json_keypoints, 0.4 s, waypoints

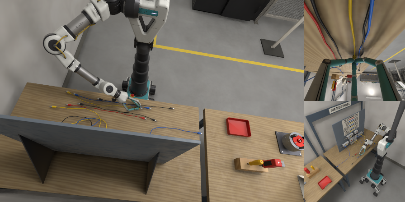R 399 28 822, 3 73 -68, -88 34 33, 1, tips 0 -8 196, 5 4 196, -5 2 196. Base. Camera 911 23 1964, -45 7 -89, -10 99 13
{"arm": {"points": [395.7, -60.2, 903.5, 407.9, 24.3, 818.5, 389.7, 31.2, 825.3], "thumb": [0.0, -8.4, 196.5], "index": [4.8, 3.7, 196.0], "middle": [-5.2, 2.3, 196.0]}, "base": [0.0, 0.0, 0.000]}

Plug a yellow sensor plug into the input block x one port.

{"arm": {"points": [405.5, -61.1, 895.2, 428.6, 19.7, 807.2, 393.3, 34.2, 820.6], "thumb": [0.0, -16.3, 199.9], "index": [16.0, 8.6, 199.8], "middle": [-13.8, 7.5, 200.1]}, "base": [0.3, 0.0, 0.001]}
